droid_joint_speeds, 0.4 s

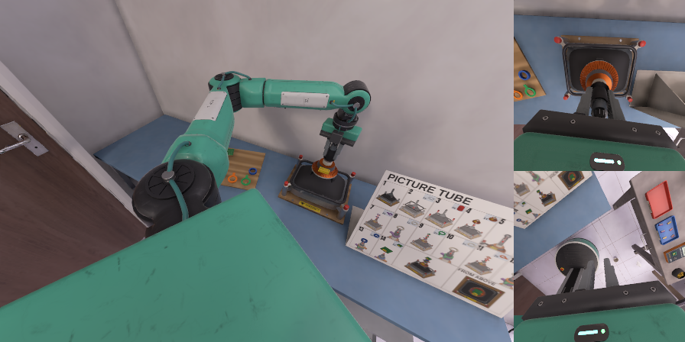R joints 120 63 -103 123 -71 95 -131, 452 -293 339, 1 0 -100, 17 -99 0, 18. L joints 91 59 -87 104 -89 93 68, 569 334 228, 1 0 -100, 38 -92 0, 27. Torso joints 633. Base. Head 59 47. Camera 92 66 645, 35 59 -73, 86 -52 0

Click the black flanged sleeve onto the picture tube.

[0.00, 0.00, 0.00, 0.00, 0.00, 0.00, 0.00, 0.84, 0.03, -0.01, 0.02, 0.00, 0.03, 0.04, 0.01, 0.99, -0.001, 0.000, 0.000, 0.000, 0.00, 0.00]
